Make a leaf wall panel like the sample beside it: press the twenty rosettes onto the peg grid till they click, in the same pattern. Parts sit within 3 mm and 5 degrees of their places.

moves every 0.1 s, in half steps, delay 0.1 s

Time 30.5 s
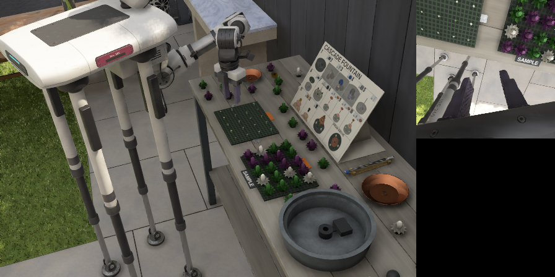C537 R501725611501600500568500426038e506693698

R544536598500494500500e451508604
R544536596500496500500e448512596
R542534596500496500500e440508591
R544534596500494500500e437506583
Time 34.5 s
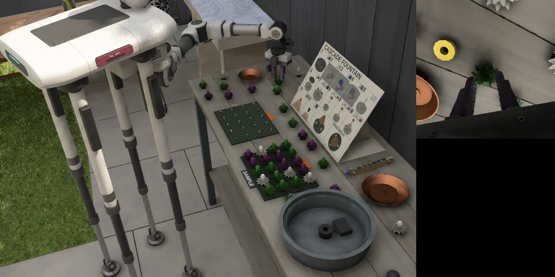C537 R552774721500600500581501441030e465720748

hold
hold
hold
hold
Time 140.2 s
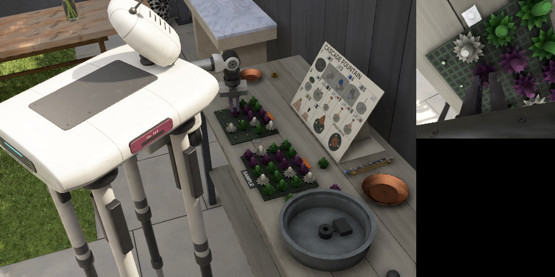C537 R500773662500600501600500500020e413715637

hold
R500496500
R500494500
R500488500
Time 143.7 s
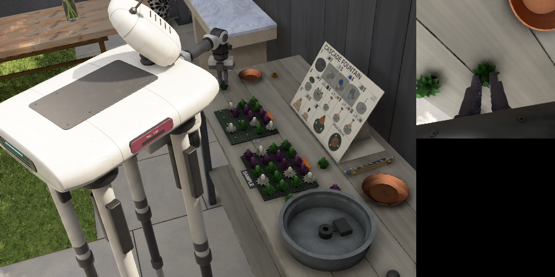C537 R490774721500600500597500478013e437719647

R500494500
R500484500
R502464498500498500500
R502444494500496500500
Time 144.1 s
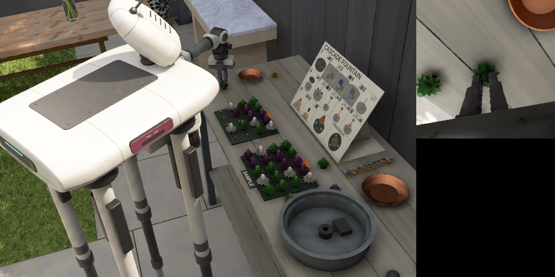C537 R490772721500600500598500478012e437717647

R506434474500494500500
R511438441500492500500
R517456411500492500500
R521480393498492500500
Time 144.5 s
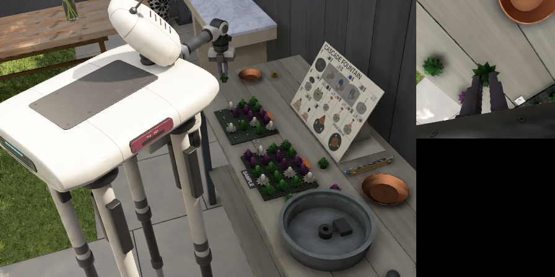C537 R491759713500600501598500483012e430710644

R522496385498492500500e442500479
R522500383498492500500
R524502384498492500500
R524502386498492500500
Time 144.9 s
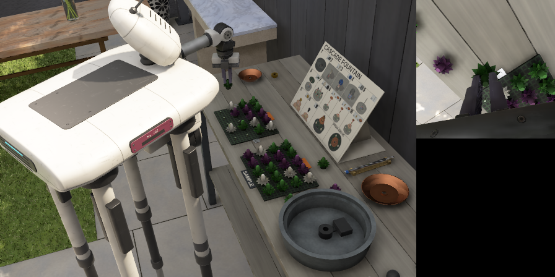C537 R496758689500600502599501488012e419709639

R524502386496492500500
R524500384496490500500
R523504388498492500500
R521514393498492500500
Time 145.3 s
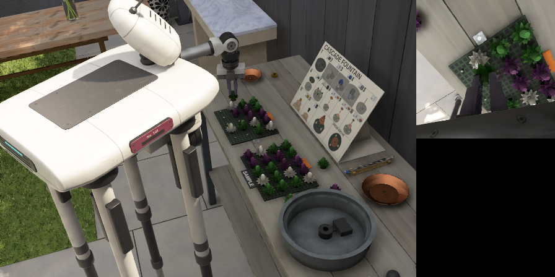C537 R501758665499600501600501495012e414708637

R517528415498492500500
R510544449498494500500
R506546476498496498500
R503536492
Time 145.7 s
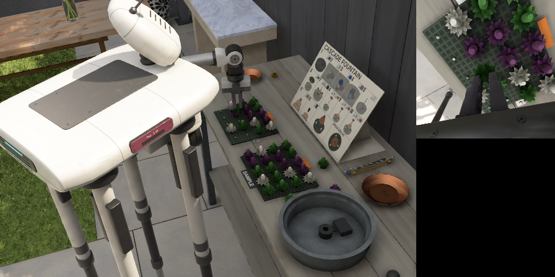C537 R504765650499600500600501499012e414710637

R500520498
hold
hold
hold
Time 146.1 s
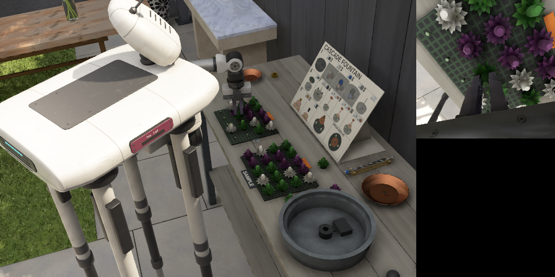C537 R504768650500600500600500500012e413712637

R500504500
R500512500
R500520500
R500524500
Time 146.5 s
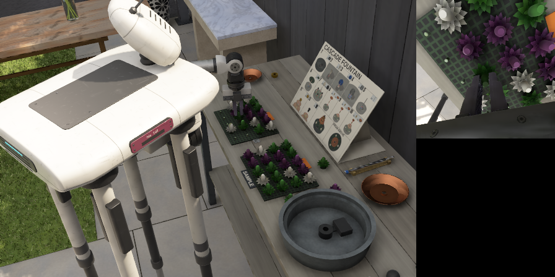C537 R504771650500600500600500500012e413713637

R500524500
R500524500
R500520500
hold
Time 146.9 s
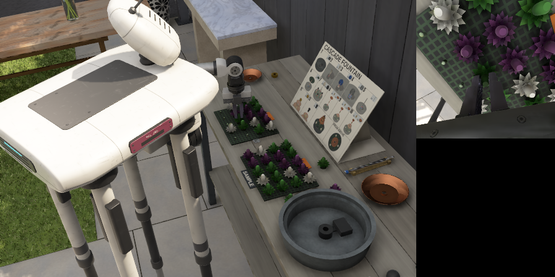C537 R504773650500600501600500500012e413714637

hold
R500510502500500502518
R500502502
R500500502
R500498502
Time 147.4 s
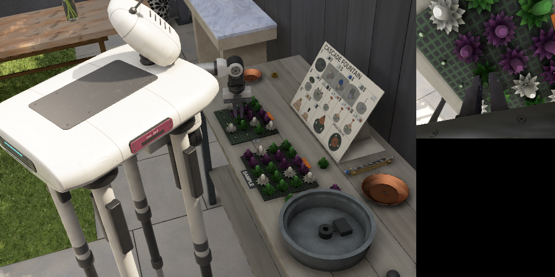C537 R504773650499600501600501500019e414714637

R500496500
R500494500
R500488500
R502478496
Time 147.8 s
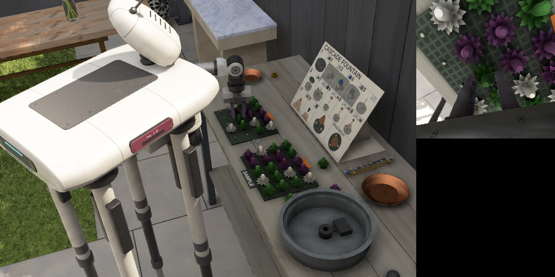C537 R504772650499600501600501500030e414713637

R515468483500496500500
R533466467500494500500
R553476444500492500500
R568490425500492500500
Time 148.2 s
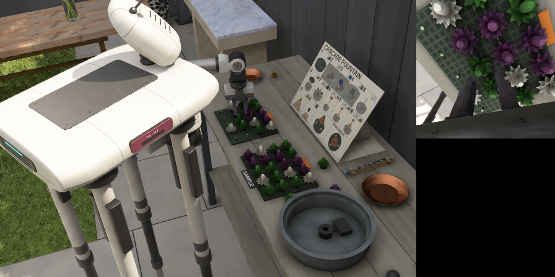C537 R508766645500600501600500503030e419709640

R577498416498492500500
R579502414498492500500
R579502416500492500500
R579500416500492500500
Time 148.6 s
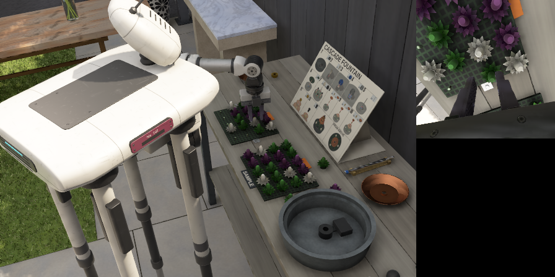C537 R525765628499600501600500509030e438706645

R577500416498492500500
R577502416498492500500
R579502416500492500500
R579500416500492498500
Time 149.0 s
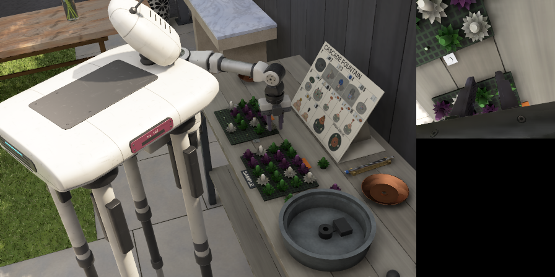C537 R541766610499600500599501515030e462703647

R579500416500492498500
R577500416500492500500
R579500416500492500500
R579502416500492500500
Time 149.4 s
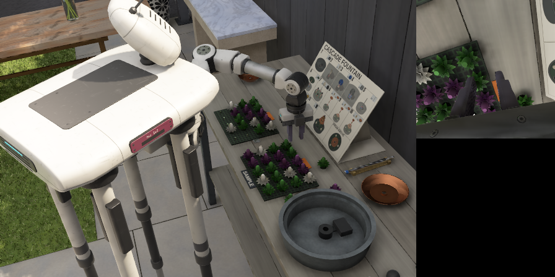C537 R558766592499600501598501521030e486701641

R575506420500492498500
R568514427498492498500
R548528450498492498500
R529542470500494500500
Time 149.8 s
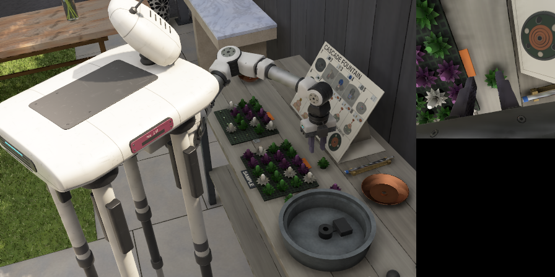C537 R573768576500600500596500527030e504703633

R511538489
R502526496
R500512500
hold
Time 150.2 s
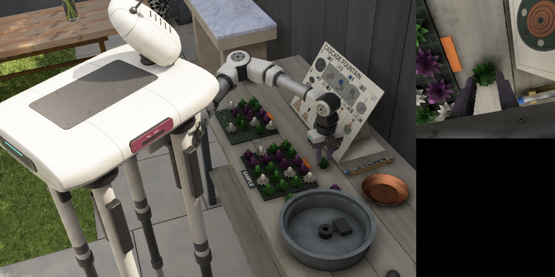C537 R576774573499600501596500529030e507705632

hold
hold
R498498502
R498496502500500500470
hold
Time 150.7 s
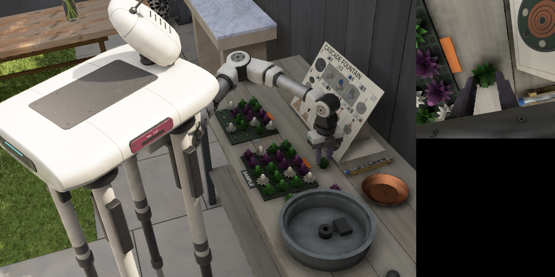C537 R575774573500600500596500529030e507705632

hold
hold
hold
hold
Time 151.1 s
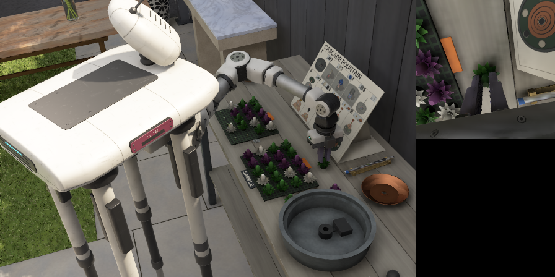C537 R575774573500600500596500529012e507705632

R500498500
R500490500
R500478500
R498456502500502500500
R489438507500506500500
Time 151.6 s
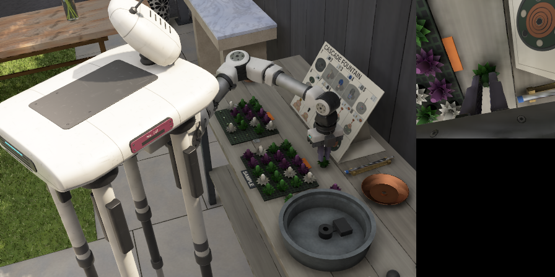C537 R575771573500600501596500528012e506703632

R466436527500510500500
R442446547500510500500
R425468562500508500500e408496547
R414490569500508500500e398506546
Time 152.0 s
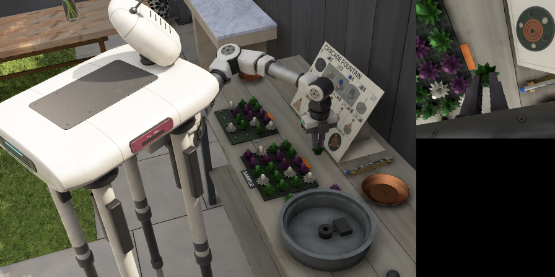C537 R567758580500600501597499522012e492698638

R412500571500510502500
R412500571500510502500
R412500571500510502500
R412500573500510500500
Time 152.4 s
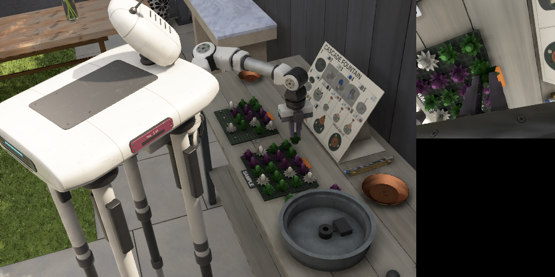C537 R548758595500600500599500515012e468700645

R412500571500508500500
R412500571500508500500
R412500571500510502500
R414500571500510502500
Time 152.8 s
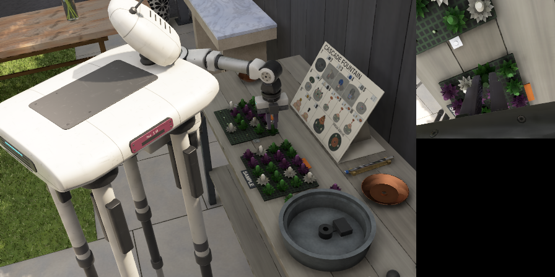C537 R529758611500600500600500509012e442704646

R418508567500508500500
R427518560502508500500
R449534540502508500500
R474544522500506502500
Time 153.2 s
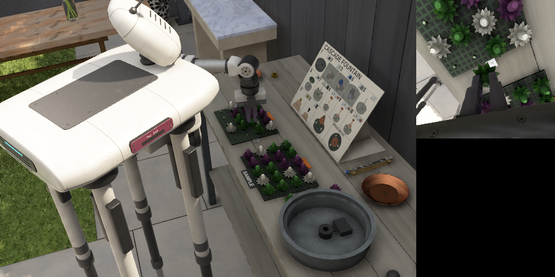C537 R513761624500600500600500502012e422710641

R491540507500504502500
R498526502
R500512500
hold
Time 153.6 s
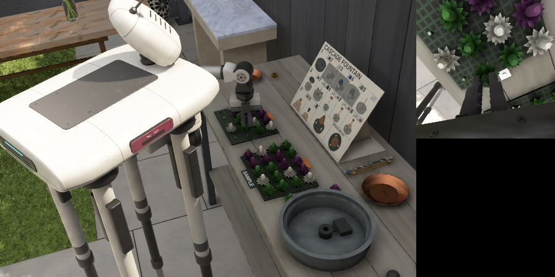C537 R511768626499600500600501500012e421713641

hold
hold
R500504502
R500512502
R500520502
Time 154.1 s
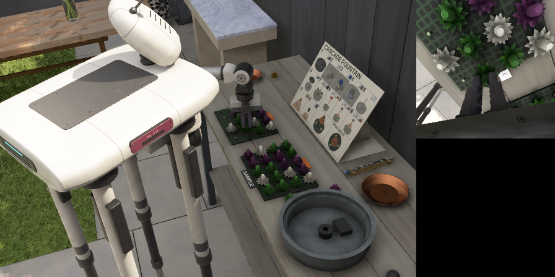C537 R511769626499600500600501500012e421714641

R500524500
R500526500
R500524500
R500518500
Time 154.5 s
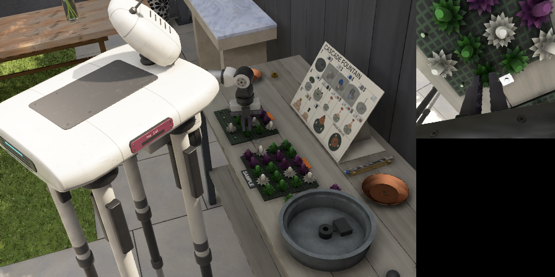C537 R511773626500600501600500500012e421716641

R500518500
hold
hold
R500510500500500500518
R500502500
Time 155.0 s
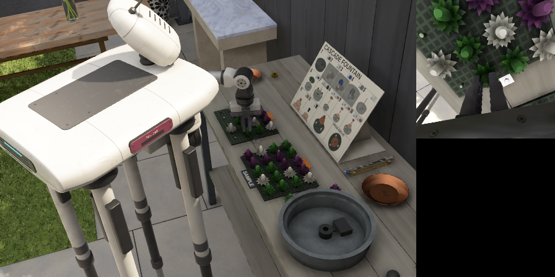C537 R511773626500600501600500500012e421716641

R500500500
hold
R500498500
R500496502
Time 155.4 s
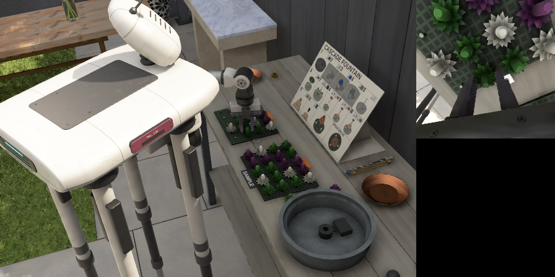C537 R511773626500600501600500500030e421716641

R500488502
R502480498
R511470485500498500500
R525464468500496500500
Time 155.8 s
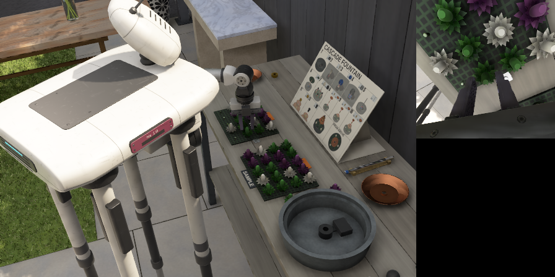C537 R512769625500600501600500500030e422713642

R543474443500494500500
R556488424498494500500
R565498415498494500500
R567502413500492500500
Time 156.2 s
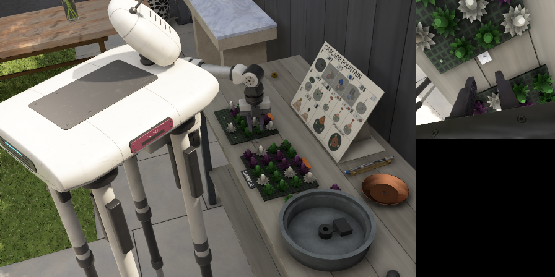C537 R523765611500600500600500505030e439709646

R567502413500492500500
R567500413500494500500
R567500413500494500500
R568500411498494500500
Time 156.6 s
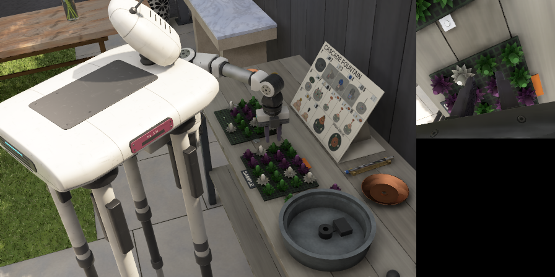C537 R537765592500600501600500510030e465704647

R567502413498492500500
R567502413500492500500e617496470
R567500413500494500500
R567500413500494500500
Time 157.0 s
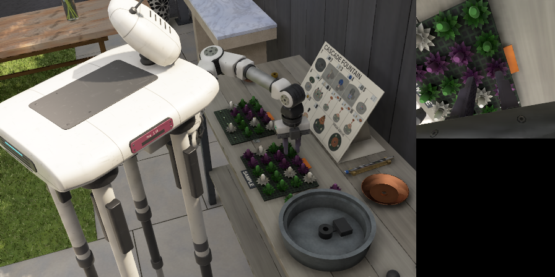C537 R551766573499600501599501515030e490703640

R567500413500494498500
R567500413500494498500
R567502413498492500500
R567502413498492500500
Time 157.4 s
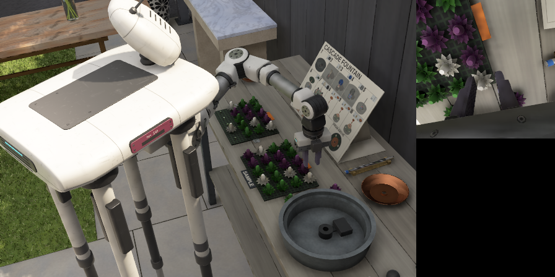C537 R566766555499600501598501520030e512702627

R563506419500494498500
R556514428500494498500
R540528449
R522538472500496500500
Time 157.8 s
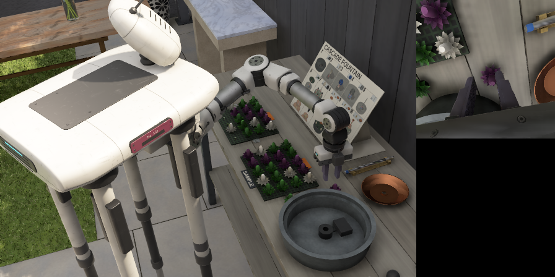C537 R577769540499600501597501524030e525704614

R509534489
R502524496
R500512500
hold
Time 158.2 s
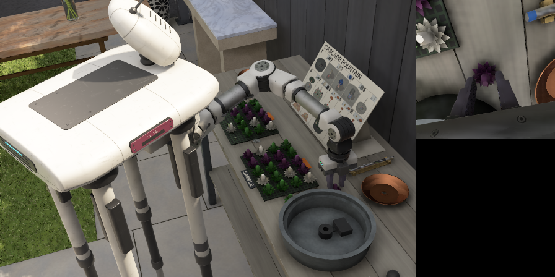C537 R578774538499600501597501525030e527706612

hold
hold
R500500500500500498470
hold
R500500500500500500500
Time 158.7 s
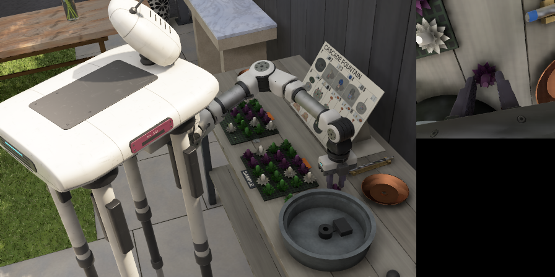C537 R578774538500600501597500525030e527706613

hold
hold
hold
R500496500
R500486500
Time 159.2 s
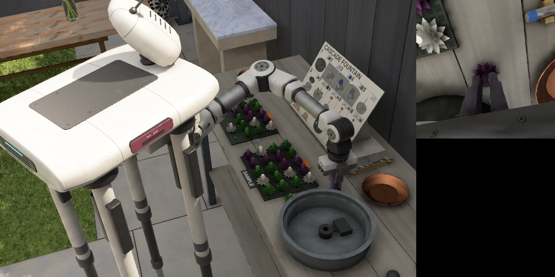C537 R578774538500600501597500525012e527706613

R500468502
R498448506500502500500
R488438523500504500500
R472440552500504500500
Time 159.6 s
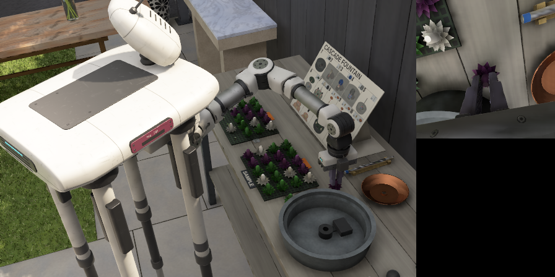C537 R578766539500600501597500525012e525702614

R458456577500504500500
R448476590500504500500
R444492594500506502500
R444498596
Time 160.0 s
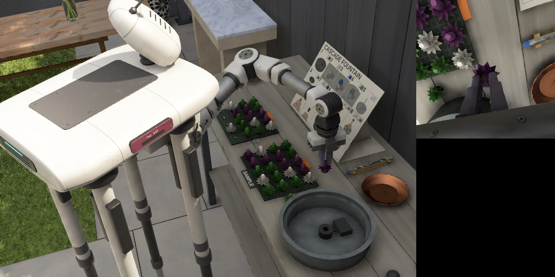C537 R569758556501600500598499521012e509699628

R444500596500504502500
R444500596500504500500
R442500594500506500500
R442500594
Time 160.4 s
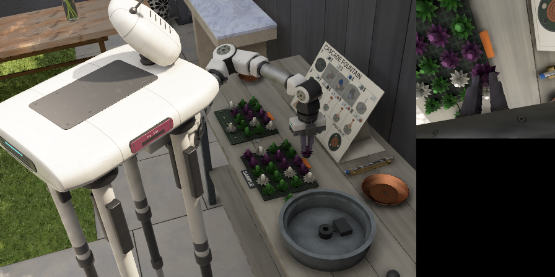C537 R557758576500600500598500518012e488700640

R442500594500504500500e397520536
R442500594502504500500
R442500594502506500500
R440498593
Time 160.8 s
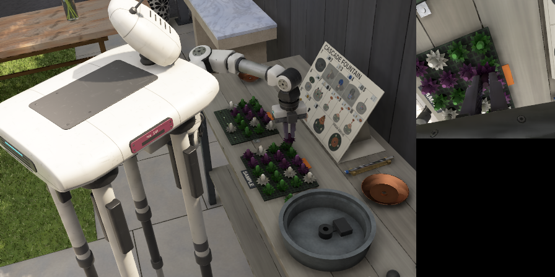C537 R544758596500600500599500515012e466704647

R438500593500504502500
R438500591500504502500
R440500591500504500500
R438500591502504500500
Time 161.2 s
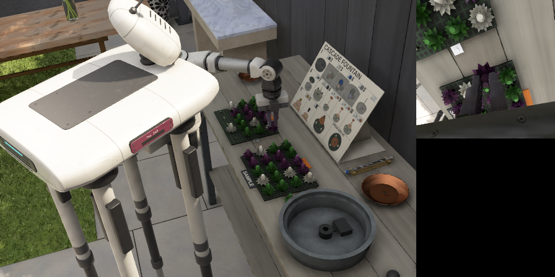C537 R531758615500600500599500511012e444708647

R436500591502506500500
R434500589
R432500589500504500500
R433500587500504500500
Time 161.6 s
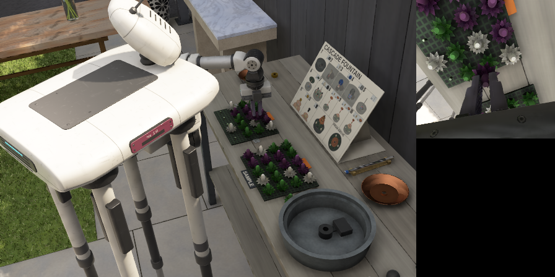C537 R517758635500600500600500508012e426712643

R433498587502504500500
R429498584502506502500
R427500582
R425502580500504500500e447484467
